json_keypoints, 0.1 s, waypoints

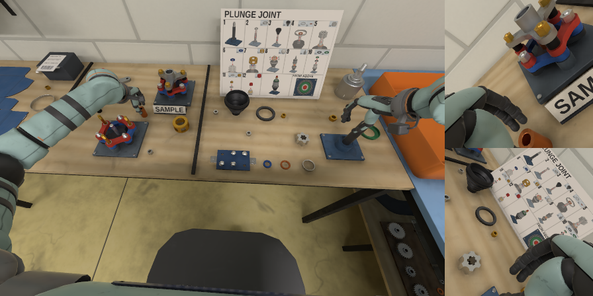R 460 -322 163, 0 0 -100, 94 34 0, 25, tips 13 21 105, 18 58 106, 4 58 105. L 603 347 46, 0 0 -100, -99 -17 0, 33, tips 13 -16 105, 18 -62 106, 4 -62 105. Base. Camera 138 4 541, 52 4 -86, 6 -100 -1
{"right": {"points": [459.6, -322.1, 283.2, 438.5, -329.7, 163.2, 480.6, -314.5, 163.2], "thumb": [12.6, 20.6, 104.8], "index": [17.6, 58.0, 105.7], "middle": [3.9, 57.9, 105.2]}, "left": {"points": [603.3, 347.1, 165.7, 577.1, 342.1, 45.7, 629.5, 351.2, 45.7], "thumb": [12.7, -16.4, 104.7], "index": [18.0, -62.0, 105.7], "middle": [3.7, -62.4, 105.1]}, "base": [0.0, 0.0, 0.000]}

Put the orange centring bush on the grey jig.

{"right": {"points": [460.0, -322.6, 282.9, 438.5, -330.4, 162.9, 481.4, -315.0, 162.9], "thumb": [12.7, 20.4, 105.1], "index": [17.7, 58.2, 105.9], "middle": [4.0, 58.0, 105.1]}, "left": {"points": [603.1, 346.2, 152.8, 577.0, 341.1, 32.8, 629.6, 350.2, 32.8], "thumb": [12.8, -16.1, 104.7]}, "base": [0.0, -1.0, 0.000]}
